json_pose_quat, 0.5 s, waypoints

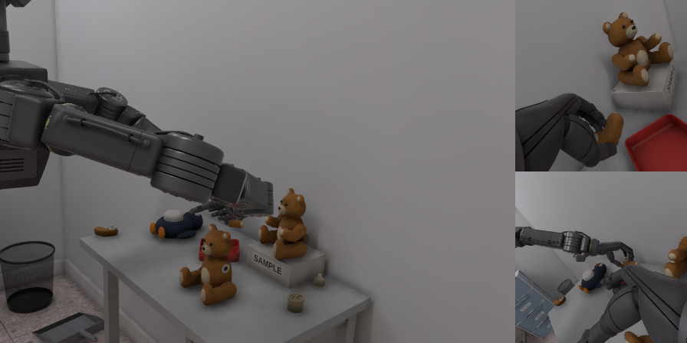R 466 -126 183, -60 69 -40, 79 59 -16, 81, tips 13 -11 103, 18 87 105, 3 89 106, -11 90 102, -24 87 86. L 636 5 83, 10 -28 -95, -86 45 -23, 25, tips 13 -20 104, 18 -57 105, 5 -57 106, -10 -60 102, -23 -53 92. Base. Camera -42 -1082 562, 55 80 -25, 83 -55 6
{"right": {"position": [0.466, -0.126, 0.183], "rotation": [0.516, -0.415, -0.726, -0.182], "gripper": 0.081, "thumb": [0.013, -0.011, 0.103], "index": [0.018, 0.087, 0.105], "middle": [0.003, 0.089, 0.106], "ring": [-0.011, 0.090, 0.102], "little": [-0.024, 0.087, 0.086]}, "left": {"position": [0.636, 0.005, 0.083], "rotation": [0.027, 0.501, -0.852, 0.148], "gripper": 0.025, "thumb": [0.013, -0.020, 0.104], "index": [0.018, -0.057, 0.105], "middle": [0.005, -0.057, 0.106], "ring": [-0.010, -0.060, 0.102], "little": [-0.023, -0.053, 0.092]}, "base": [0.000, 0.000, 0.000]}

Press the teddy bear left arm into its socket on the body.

{"right": {"position": [0.466, -0.071, 0.183], "rotation": [0.520, -0.411, -0.725, -0.187], "thumb": [0.013, -0.011, 0.104], "index": [0.018, 0.089, 0.104], "middle": [0.004, 0.089, 0.106], "ring": [-0.010, 0.090, 0.102], "little": [-0.024, 0.088, 0.085]}, "left": {"position": [0.523, 0.038, 0.139], "rotation": [0.014, 0.273, -0.902, 0.334], "gripper": 0.010, "thumb": [0.015, -0.054, 0.090], "index": [0.017, -0.037, 0.098], "middle": [0.004, -0.045, 0.101], "ring": [-0.010, -0.054, 0.100]}}
